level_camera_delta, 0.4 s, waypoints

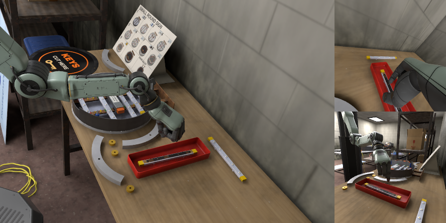R 141 823 968, 10 99 11, 93 -6 -36, 18, tips 19 30 149, 20 82 150, 8 52 90, -13 49 79. Base. Camera 908, 9 59 80, 99 -16 0

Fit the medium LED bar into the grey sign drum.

R498493528490446503501t500500500i499500500m500500500r500500500 B500500500
